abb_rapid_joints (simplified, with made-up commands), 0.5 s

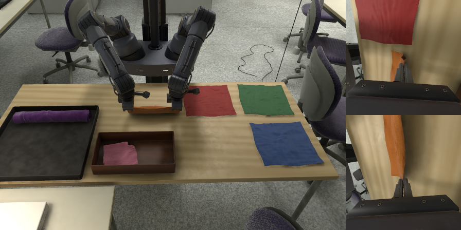R joints 1 62 18 71 -29 80 -61, 495 -110 70, -41 0 -91, 91 0 -41, 2. L joints -7 61 4 71 -18 77 -67, 494 111 70, -41 0 -91, 91 0 -41, 2. Torso joints 473. Base. Camera 1501 57 927, -74 3 -67, 3 100 1
T_ROB_R: MoveAbsJ [0.7,61.8,17.6,70.7,-29.0,80.3,-61.0], v10, fine, tool0;
T_ROB_R: g_MoveTo 2.1;
T_ROB_L: MoveAbsJ [-6.6,60.6,4.3,70.8,-18.1,77.4,-67.5], v10, fine, tool0;
T_ROB_L: g_MoveTo 2.1;
Set_torso [473.2];
Set_base [0.0,0.0,0.0];

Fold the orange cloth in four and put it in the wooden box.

T_ROB_R: MoveAbsJ [0.3,73.2,16.3,54.0,-29.4,86.4,-66.1], v150, fine, tool0;
T_ROB_R: g_MoveTo 0.0;
T_ROB_L: MoveAbsJ [-5.0,72.3,3.9,53.9,-18.2,84.2,-71.1], v150, fine, tool0;
T_ROB_L: g_MoveTo 0.0;
Set_base [0.0,0.2,0.0];
